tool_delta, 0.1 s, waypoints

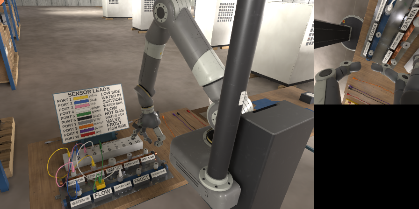R 2 685 913, 16 98 -13, -68 21 70, 24, tips 0 -26 157, 30 124 157, 0 21 159, -30 123 157. Base. Camera 898, 1 45 89, 100 -3 0

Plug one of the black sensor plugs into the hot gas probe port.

R429474528496494534501t500500501i500501499m500501501r500500501 B500500500
